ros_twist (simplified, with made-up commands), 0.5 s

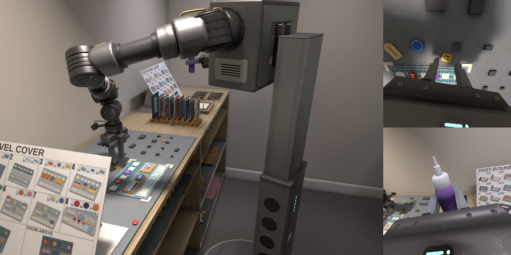R 554 -279 1215, 81 57 -14, 57 -82 0, 32. L 468 330 912, 0 0 -100, 15 -99 0, 38. Base. Camera -383 982 1467, 54 -75 -38, -81 -59 0

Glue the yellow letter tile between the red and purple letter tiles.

right_twist: {linear: {x: 0.000, y: 0.000, z: 0.000}, angular: {x: 0.00, y: 0.00, z: 0.00}}
right_gripper: {position: 0.000}
left_twist: {linear: {x: 0.000, y: 0.001, z: -0.050}, angular: {x: 0.01, y: 0.01, z: 0.00}}
left_gripper: {position: 0.038}
cmd_vel: {linear: {x: 0.000, y: 0.000}, angular: {z: 0.000}}
